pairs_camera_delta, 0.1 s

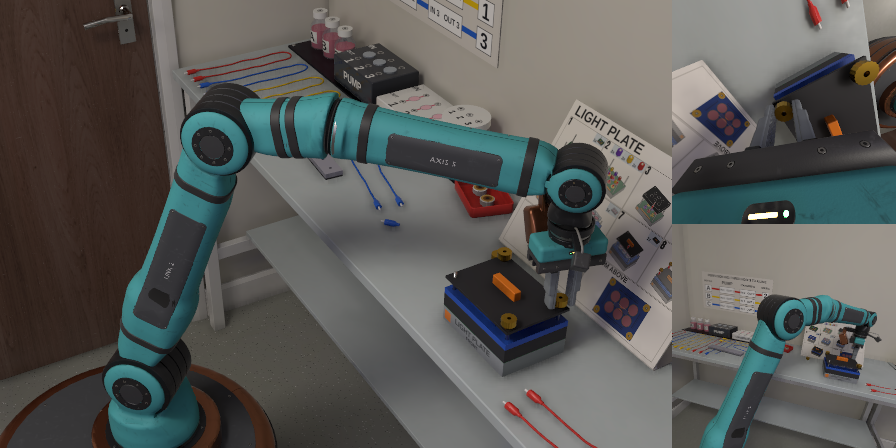R 357 118 1599, 1 83 56, -98 13 -18, 23. Base. Camera 1110, -2 -83 -56

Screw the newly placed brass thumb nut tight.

position x=+0 y=+0 z=+0 rotation rx=+0.6 ry=+26.1 rz=+17.7 grip=-23 | base forward=+0 left=+0 turn_left=+0.0
